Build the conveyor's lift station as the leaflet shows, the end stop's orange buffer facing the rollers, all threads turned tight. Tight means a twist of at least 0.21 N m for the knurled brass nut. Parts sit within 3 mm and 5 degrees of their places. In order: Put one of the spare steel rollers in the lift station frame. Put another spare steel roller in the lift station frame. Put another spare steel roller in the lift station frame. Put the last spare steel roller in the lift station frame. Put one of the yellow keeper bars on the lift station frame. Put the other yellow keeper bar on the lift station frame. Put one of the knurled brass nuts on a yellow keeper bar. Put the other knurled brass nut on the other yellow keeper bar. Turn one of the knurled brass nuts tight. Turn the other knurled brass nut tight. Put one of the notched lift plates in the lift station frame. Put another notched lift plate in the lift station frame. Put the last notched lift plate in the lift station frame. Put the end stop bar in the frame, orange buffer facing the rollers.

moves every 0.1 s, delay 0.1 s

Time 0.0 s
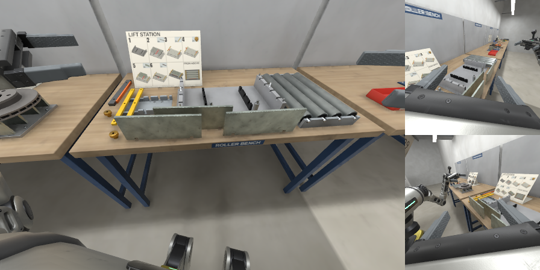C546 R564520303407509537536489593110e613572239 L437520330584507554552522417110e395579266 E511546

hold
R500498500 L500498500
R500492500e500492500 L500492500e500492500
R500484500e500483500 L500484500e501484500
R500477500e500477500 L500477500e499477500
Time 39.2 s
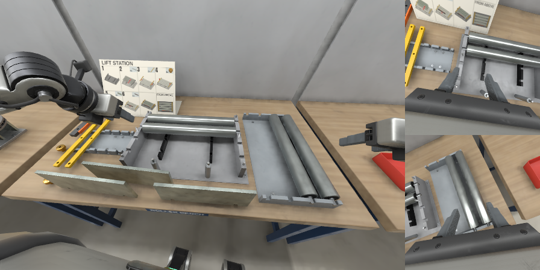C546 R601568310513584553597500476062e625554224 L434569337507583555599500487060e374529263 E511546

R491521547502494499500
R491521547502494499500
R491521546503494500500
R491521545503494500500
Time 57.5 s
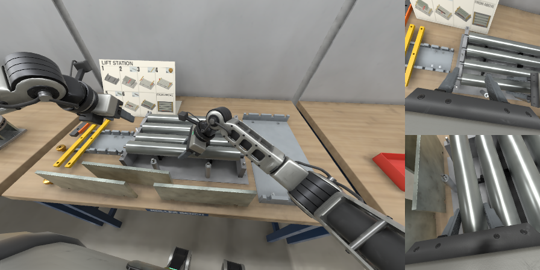C546 R479606331440580505507500600049e563577279 L434569337507584555599500487060e374529263 E511546

R501503499500500500500
R501503500
R500503500
R500503500
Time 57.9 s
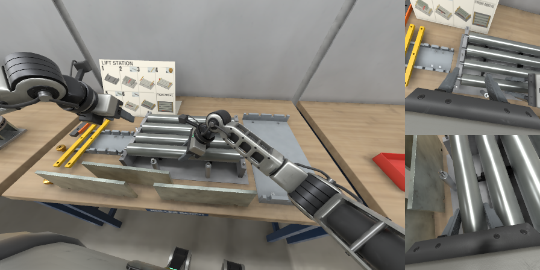C546 R479608330441580504507500600049e563577279 L434569337507584555599500487060e374529263 E511546

R500503500
R501503500
R501502499
R501500499
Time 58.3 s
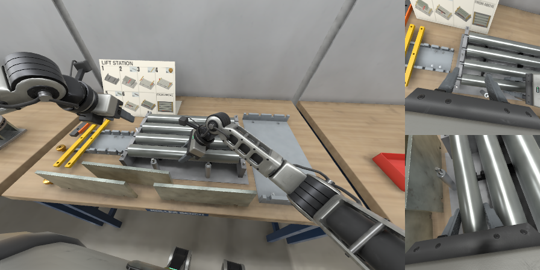C546 R479611330441580504507500600049e562578278 L434569337507584555599500487060e374529263 E511546

hold
hold
R500500500500500501510
hold
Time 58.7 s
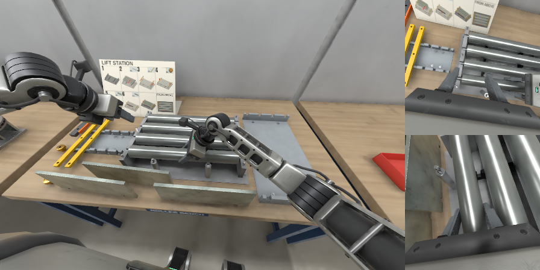C546 R479611330441581504507500600052e562578278 L434569337507584555599500487060e374529263 E511546

R501502499
hold
hold
hold
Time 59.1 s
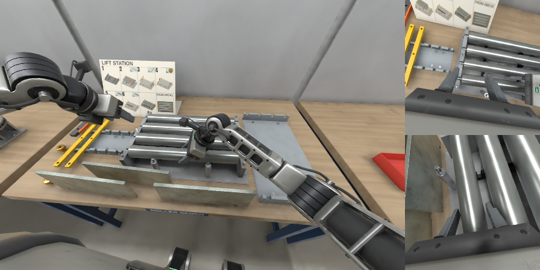C546 R479611330440580504507500600059e562578278 L434569337507583555599500487060e374529263 E511546

R500490500 L493496502
R501478500500501500500 L484495505500500500476
R508466499500504499500 L470504509501499500500
R517461497499507499500 L459516513
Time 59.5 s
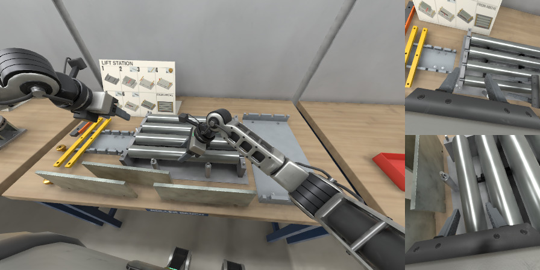C546 R479605330440580505509500600059e563577279 L430568339507583555599500487043e373528261 E511546

R529468495499512500500 L453523514501499500500
R538480493500516500500 L452524514
R543488491499518500500e533509481 L452524514502499500500
R543490491499518500500 L451524515
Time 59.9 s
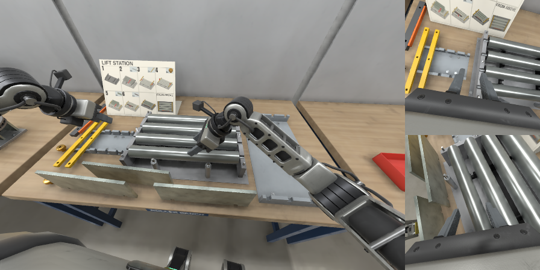C546 R493593328443581516528500596059e574575278 L410578345506583556599500489036e372527252 E511546

R543492492499519499500 L451524515501499500500
R544492492499519499500 L452523515501499500500
R544491491499518500500 L452524515502499500500
R544491491499518500500 L452524515502499500500
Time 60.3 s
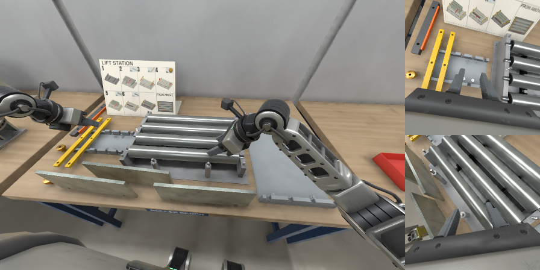C546 R512589324450581530553501585059e587578269 L389588351506582558600500490036e372526251 E511546

R544491491499518499500 L452524515
R544491491499519499500 L453524515501499500500
R545491491499519499500e522497477 L453523515
R545490491499518500500 L455522513501499500500
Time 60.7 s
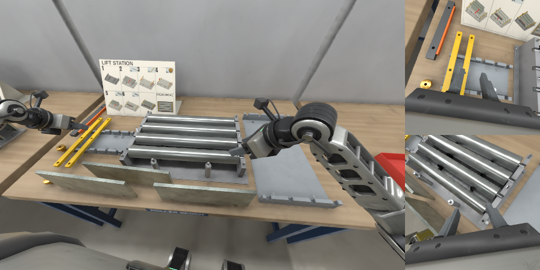C546 R531585320460582542574502567059e599576259 L368599358505581559600500491036e372528257 E511546

R545491491499518500500 L465517511501499500500
R545491491499518499500 L476512508501499500500
R545491490500518499500 L488507504
R544490490500518499500
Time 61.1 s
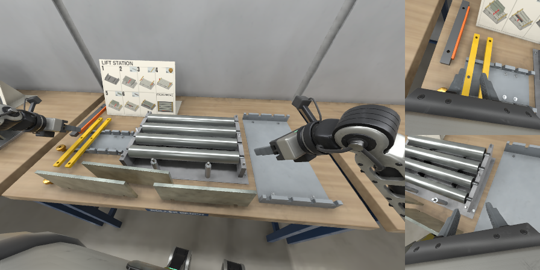C546 R550580316473582550589502545059e609573248 L354605362505580560600500493036e375533266 E511546

R545490490499519500500
R545490490499519500500
R545491490499518499500e515486474
R545491489499518499500e513485474
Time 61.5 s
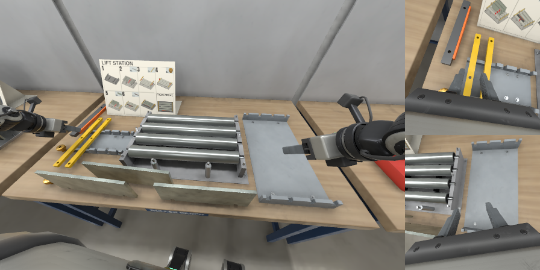C546 R569576312488583555598502518059e617567237 L354606362505580560600500493036e375533267 E511546

R545491489499519499500e513484473
R545490489500519499500e511481474
R544490489499518499500e510483475
R541491489499517500500
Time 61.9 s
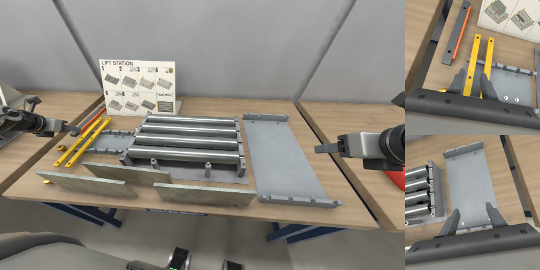C546 R586573308502583556600501494059e623560225 L354606362505580560600500493036e375533267 E511546

R533493492499513500500
R523495494500509499500
R512498497500505499500
hold
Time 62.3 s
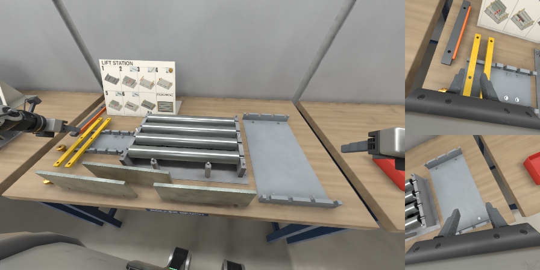C546 R601569304514583553597501474059e624555218 L354606362505580560600500493036e375533267 E511546

R501500500
hold
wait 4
L500500501
hold
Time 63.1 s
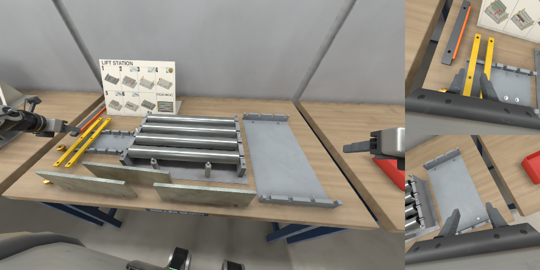C546 R602569304514583553596500473059e625555218 L354605362505580560600500493036e375533267 E511546

hold
hold
L500511500
L500521499
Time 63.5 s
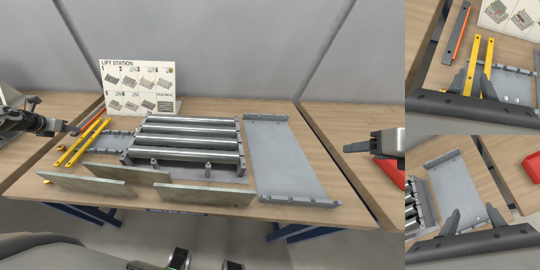C546 R602569304514583553596500474059e625555218 L354606362505580560600500493036e375533267 E511546

L500526499
L500524500
L500520500
L500515500
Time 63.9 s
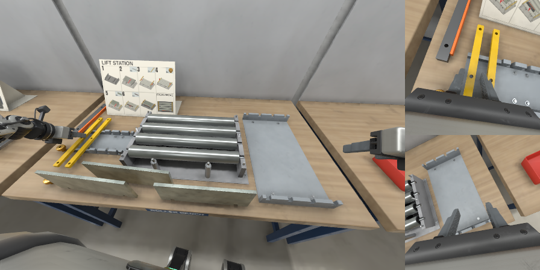C546 R602569304514583553596500474059e625555218 L354616362505580560600500493036e377537271 E511546

L499508500
L500503500
hold
hold
hold
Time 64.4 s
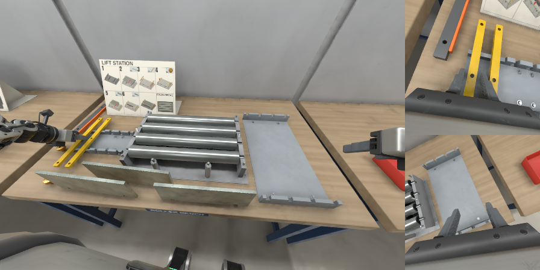C546 R602569304514583553596500474059e625555218 L354619362505580560600500493036e378539273 E511546

L500500500500500500464
hold
hold
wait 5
L500499500
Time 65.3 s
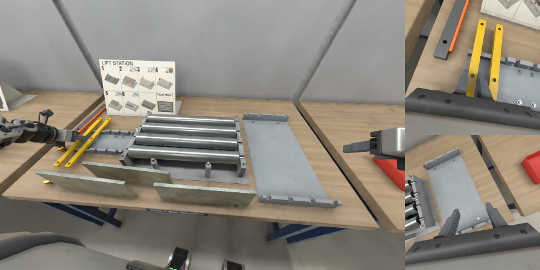C546 R602569304514583553596500474059e625555218 L354619362505580560600500493020e378539272 E511546

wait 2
L501488500
L504475501
L515464501
L530462499
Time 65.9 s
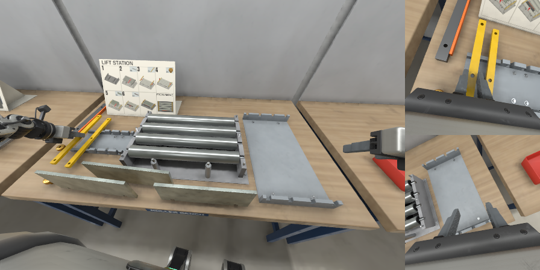C546 R602569304514583553596500474059e625555217 L355615362504580560600500493020e377536270 E511546

L544471499
L553482500
L557489500
L557489500
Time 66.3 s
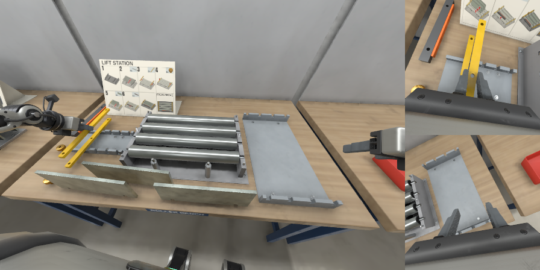C546 R602569304514583553596500473059e625555218 L375603362504580560600500493020e374531263 E511546

L556489499
L557490500
L557490500
L557489500
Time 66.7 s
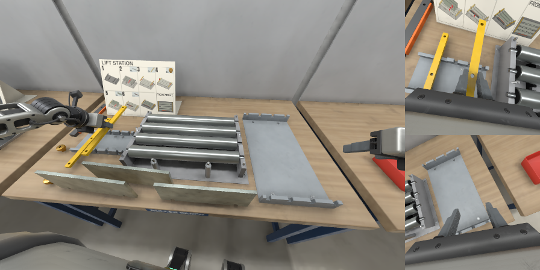C546 R602569304514583553596500473059e625555218 L399599362504580560600500493020e374531264 E511546

Re500500500 L555489499e507502520
L552491499
L539498500
L524507499
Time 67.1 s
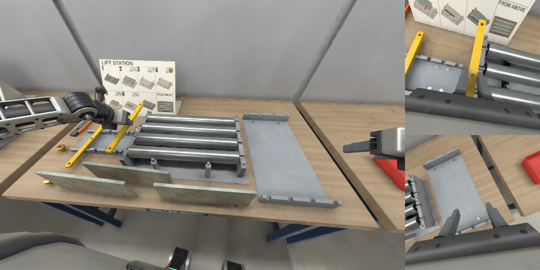C546 R602569304514583553596500473059e625555218 L422595362504580560600500493020e377532272 E511546

L510505500
hold
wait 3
L500500499
L500502499
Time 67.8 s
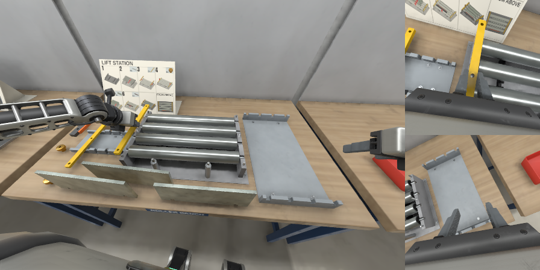C546 R602569304514583553596500474059e625555217 L426598362505580560600500493020e379534276 E511546

L500504500
L500505500
L501505500
L501505499
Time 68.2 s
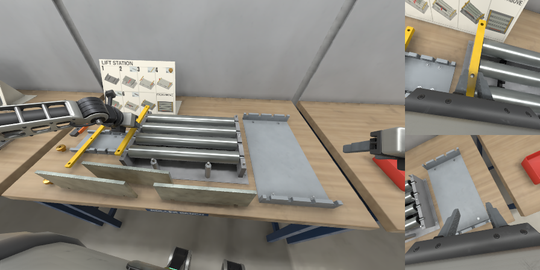C546 R602569304514583553596500474059e625555217 L426599362505580560600500493020e379534276 E511546

L500505499
L500505499
L500504500
L500504500
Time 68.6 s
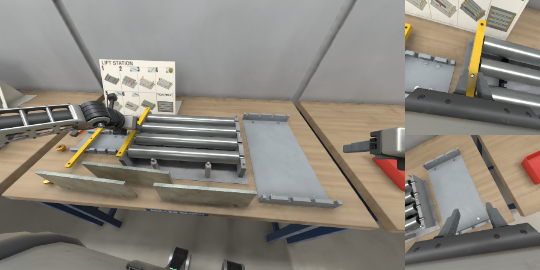C546 R602569304514583553596500474059e625555217 L426602362505580560600500493020e379535277 E511546

L500504499
L500505500
L500504500
L500503499
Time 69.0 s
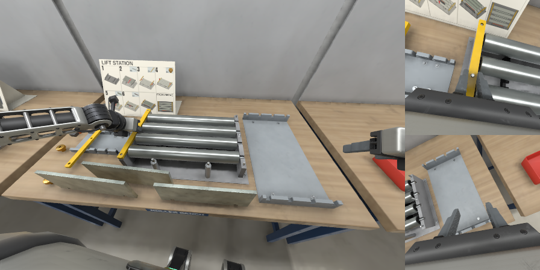C546 R602569304514583553596500474059e625555217 L426605362505580560600500493020e379536277 E511546

hold
hold
hold
L500501500500500500510
hold
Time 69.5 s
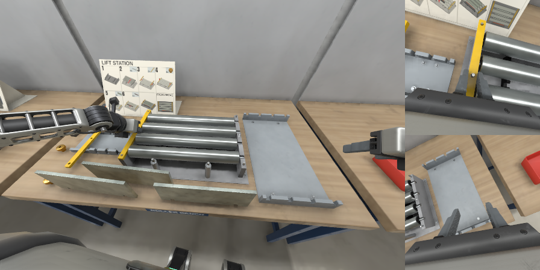C546 R602569304514583553596500474059e625555218 L426606362505580560600500493020e380536277 E511546

hold
hold
hold
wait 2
L500490500
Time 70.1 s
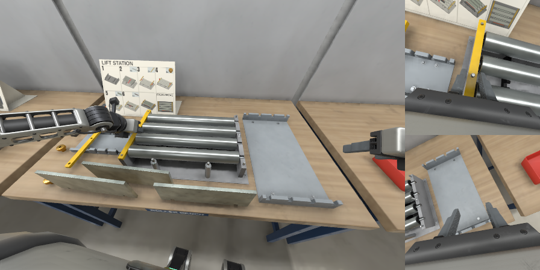C546 R602569304514583553596500474059e625555218 L426606362505580560600500493030e380536278 E511546

L500478500
L496465500
L490460500
L474473500
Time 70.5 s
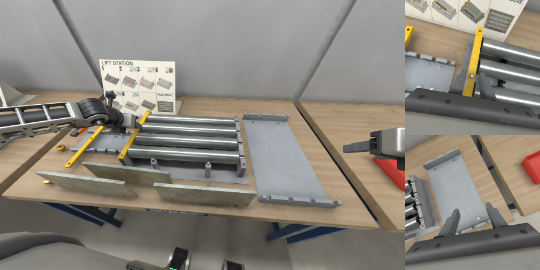C546 R602569304514583553596500474059e625555218 L425597362505580560600500493030e378534275 E511546

L459492500500500500506
L450507500
L450513500501500500500
L450516499
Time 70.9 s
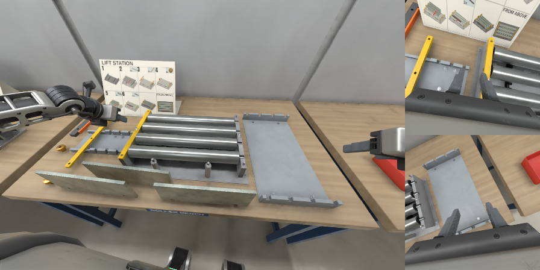C546 R602569304514583553596500474059e625555218 L413591362505580560600500493036e375531267 E511546

L450516499
L450516500
L450516500
L451516499
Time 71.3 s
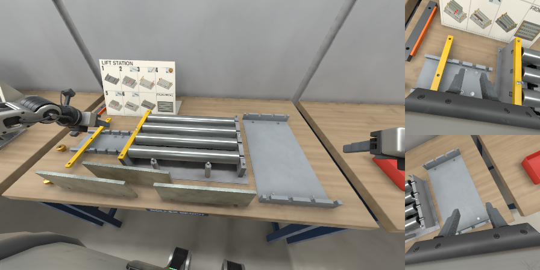C546 R602569304514583553596500474059e625555218 L389598362505579561600500493036e373530262 E511546

L454514499
L464511500501500501500
L476508500
L488504500
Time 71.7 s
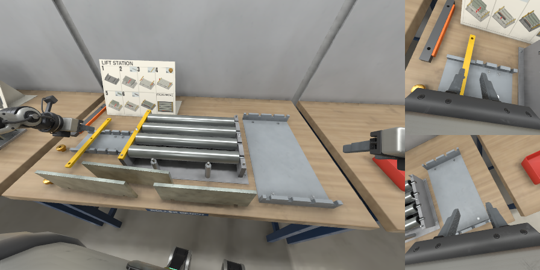C546 R602569304514583553596500474059e625555218 L370604361504579561600500493036e374531262 E511546

L496501500
hold
hold
L500510500
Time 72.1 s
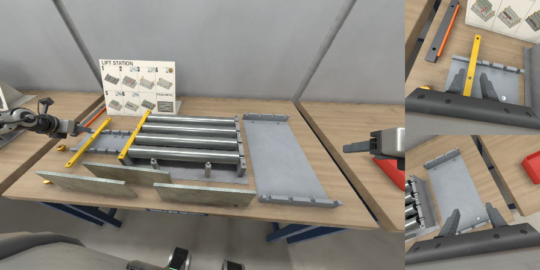C546 R602569304514583553596500474059e625555218 L366605361504579562600500493036e374531263 E511546

L500521500
L500526500
L500525499
L500520499
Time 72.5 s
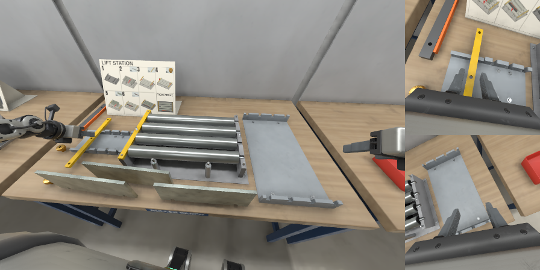C546 R602569304514583553596500474059e625555218 L367614361504579562600500493036e375533266 E511546

L500515500
L499508500
L500503500
L500500500
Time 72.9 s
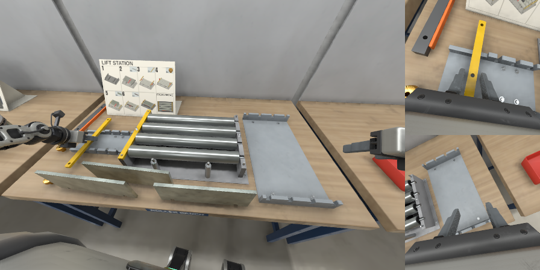C546 R602569304514583553596500474059e625555218 L366619361504579562600501493036e376536268 E511546

hold
L500500500500500500464
hold
hold
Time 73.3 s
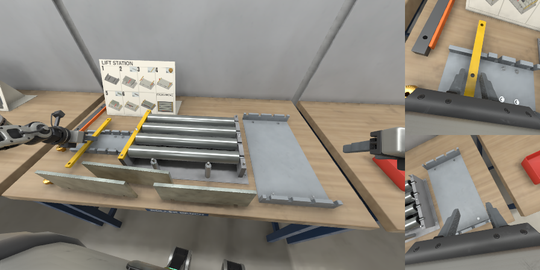C546 R602569304514583553596500474059e625555218 L366619361504579562600501493021e376536269 E511546

hold
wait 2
L500488500
L500475500
L500457501
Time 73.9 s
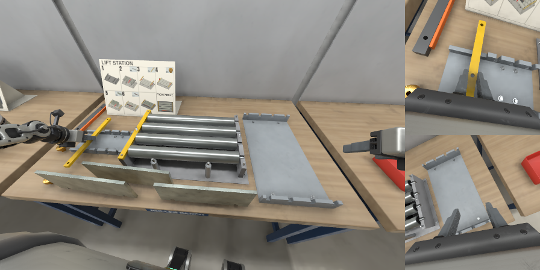C546 R602569304514584553596500474059e625555217 L367618361504579561600500493020e376535268 E511546

L501447500
L503442500
L510445500
L527460499
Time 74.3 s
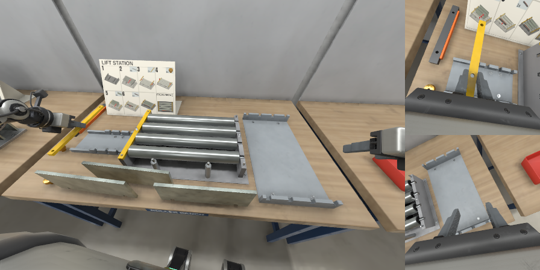C546 R602569304514583553596500474059e625555218 L367598361504579561600501493020e373530260 E511546

L544478498
L554492498500501499500
L557498498
L558501497
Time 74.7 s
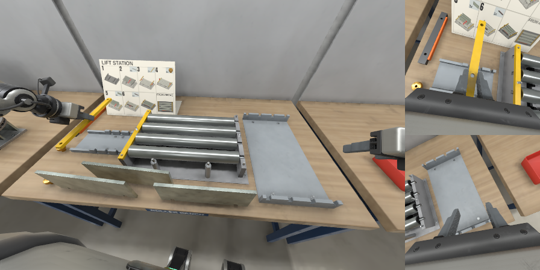C546 R602569304514583553596500473059e625555218 L386587360504579561600500493020e372528257 E511546

L558502497
L556502497
L556502497
L557501497
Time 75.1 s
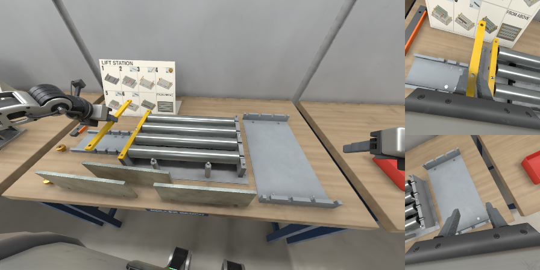C546 R602569304514583553596500473059e625555218 L410588359504579561600500493020e374530262 E511546

L557501497e511510531
L557501497e514510533
L556501498501501500500e518509536
L557502497
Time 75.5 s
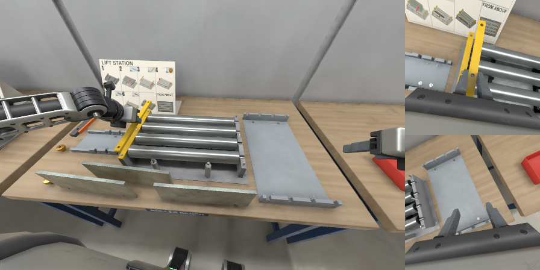C546 R602569304514583553596500473059e625555218 L435590358504579561600500493020e378534275 E511546

L557501497
L556501496
L556501496
L556502497e541511537
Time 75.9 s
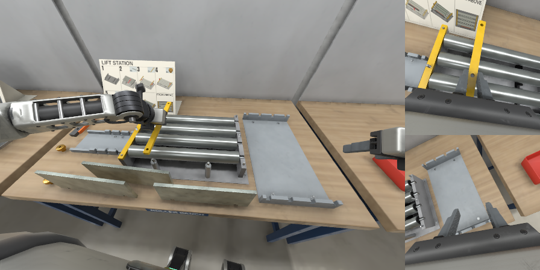C546 R602569304514583553596500473059e625555218 L459591357504579562600500492020e389540291 E511546

L557502497e544509535
L557501497e546509531
L556501496e549508527
L556501497
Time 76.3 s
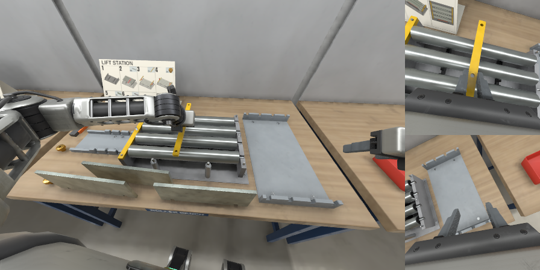C546 R602569304514583553596500473059e625555218 L483592356504579561600500492020e408544306 E511546

L556501497
L556501496
L556501496
L556501496
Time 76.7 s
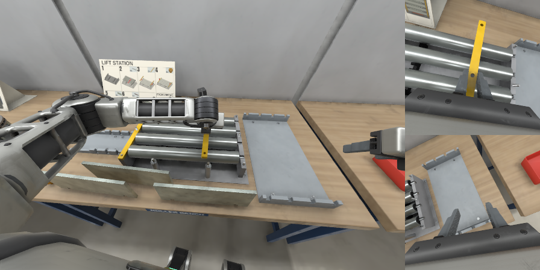C546 R602569304514584553596500473059e625555218 L507593355504579561600501492020e430548315 E511546

L556501497
L555501497
L552502497
L538506497
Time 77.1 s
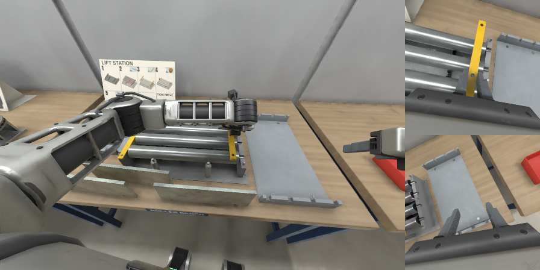C546 R602569304514584553596500473059e625555218 L531594354504579561600501492020e454549315 E511546

L522510498
L509507500
hold
hold
